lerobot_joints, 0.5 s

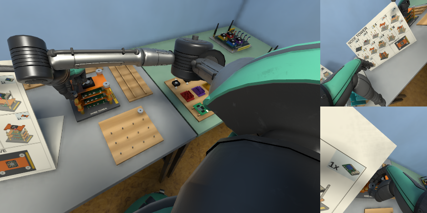R joints 73 37 -71 113 34 -108 97, 507 -123 120, 3 -1 -100, 82 -57 3, 15, tips 15 32 124, 23 61 125, 6 62 125, -10 43 56, -22 42 51. L joints 59 116 -50 127 115 -48 -17, 383 372 213, 0 0 -100, -88 48 0, 96, tips 15 12 123, 21 -106 124, 4 -106 125, -13 -107 122, -28 -104 102. Torso joints 238. Base. Head -46 46. Camera 111 -58 483, 38 -50 -78, -71 -70 9
{"right_j1.pos": 73.2, "right_j2.pos": 36.8, "right_j3.pos": -71.5, "right_j4.pos": 113.5, "right_j5.pos": 34.2, "right_j6.pos": -108.3, "right_j7.pos": 96.7, "right_grip.pos": 15, "right_thumb_x.pos": 15.1, "right_thumb_y.pos": 32.0, "right_thumb_z.pos": 124.4, "right_index_x.pos": 23.5, "right_index_y.pos": 60.9, "right_index_z.pos": 125.1, "right_middle_x.pos": 6.1, "right_middle_y.pos": 62.3, "right_middle_z.pos": 124.9, "right_ring_x.pos": -10.1, "right_ring_y.pos": 42.6, "right_ring_z.pos": 55.9, "right_little_x.pos": -21.9, "right_little_y.pos": 41.7, "right_little_z.pos": 51.2, "left_j1.pos": 58.9, "left_j2.pos": 115.9, "left_j3.pos": -50.3, "left_j4.pos": 126.5, "left_j5.pos": 115.4, "left_j6.pos": -48.1, "left_j7.pos": -17.4, "left_grip.pos": 100, "left_thumb_x.pos": 15.1, "left_thumb_y.pos": 12.0, "left_thumb_z.pos": 123.1, "left_index_x.pos": 21.1, "left_index_y.pos": -105.7, "left_index_z.pos": 124.2, "left_middle_x.pos": 4.0, "left_middle_y.pos": -106.2, "left_middle_z.pos": 125.3, "left_ring_x.pos": -12.5, "left_ring_y.pos": -106.9, "left_ring_z.pos": 121.5, "left_little_x.pos": -28.1, "left_little_y.pos": -104.4, "left_little_z.pos": 102.2, "t1.pos": 237.7, "forward.pos": 0.0, "left.pos": 0.0, "turn_left.pos": 0.0, "pan.pos": -45.8, "tilt.pos": 46.1}

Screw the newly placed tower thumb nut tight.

{"right_j1.pos": 74.2, "right_j2.pos": 45.0, "right_j3.pos": -71.7, "right_j4.pos": 118.5, "right_j5.pos": 38.2, "right_j6.pos": -93.1, "right_j7.pos": 79.3, "right_grip.pos": 16, "right_thumb_x.pos": 14.7, "right_thumb_y.pos": 31.1, "right_thumb_z.pos": 124.3, "right_index_x.pos": 23.4, "right_index_y.pos": 61.7, "right_index_z.pos": 125.2, "right_middle_x.pos": 6.1, "right_middle_y.pos": 63.2, "right_middle_z.pos": 125.4, "right_ring_x.pos": -10.5, "right_ring_y.pos": 42.5, "right_ring_z.pos": 55.8, "right_little_x.pos": -21.5, "right_little_y.pos": 41.7, "right_little_z.pos": 51.2, "left_j1.pos": 59.0, "left_j2.pos": 116.0, "left_j3.pos": -50.3, "left_j4.pos": 126.6, "left_j5.pos": 115.5, "left_j6.pos": -48.1, "left_j7.pos": -17.3, "left_grip.pos": 100, "left_thumb_x.pos": 15.1, "left_thumb_y.pos": 12.0, "left_thumb_z.pos": 123.1, "left_index_x.pos": 21.1, "left_index_y.pos": -105.7, "left_index_z.pos": 124.2, "left_middle_x.pos": 4.0, "left_middle_y.pos": -106.2, "left_middle_z.pos": 125.3, "left_ring_x.pos": -12.5, "left_ring_y.pos": -106.9, "left_ring_z.pos": 121.5, "left_little_x.pos": -28.1, "left_little_y.pos": -104.4, "left_little_z.pos": 102.2, "t1.pos": 237.1, "forward.pos": 0.0, "left.pos": 0.0, "turn_left.pos": 0.0, "pan.pos": -45.8, "tilt.pos": 46.1}
